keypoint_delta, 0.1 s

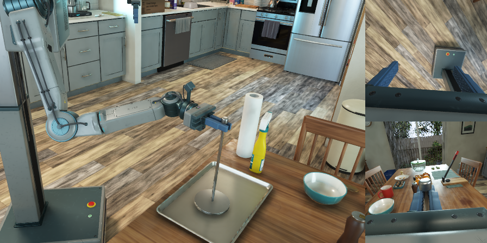R 157 419 835, 79 5 -61, -61 0 -79, 9. L -236 258 1741, 0 100 0, 17 0 -98, 110. Camera 728, 3 44 90, 100 -6 0

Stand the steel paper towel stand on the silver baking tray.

R499509500514500519485501482 L499500500501500500501500500
